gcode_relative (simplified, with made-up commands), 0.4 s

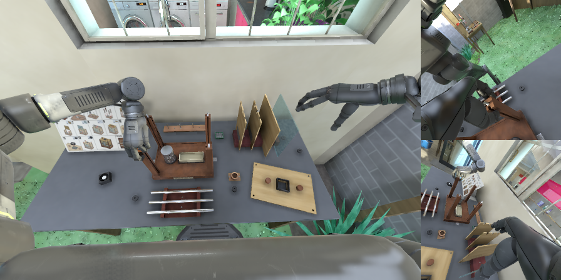R 386 -346 374, 12 17 -98, 56 80 21, 96, tips 15 -12 123, 21 106 124, 4 106 125, -13 107 122, -28 104 102. L 366 246 234, -3 1 -100, 100 3 -3, 24, tips 15 -26 124, 24 -65 126, 6 -66 125, -10 -43 56, -22 -41 51. Base. Head -2 54. Camera 66 -4 712, 59 -2 -81, -3 -100 0

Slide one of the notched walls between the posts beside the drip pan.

T2 G91 G1 X0.0 Y0.0 Z0.0 A0.0 B0.0 C0.0 S40.2
T2 M100 (thumb) -0.1 6.7 -0.2
T2 M100 (index) 0.0 -8.6 -0.1
T2 M100 (middle) 0.0 -7.6 0.0
T2 M100 (ring) 0.1 2.2 7.8
T2 M100 (little) -0.7 1.1 5.6
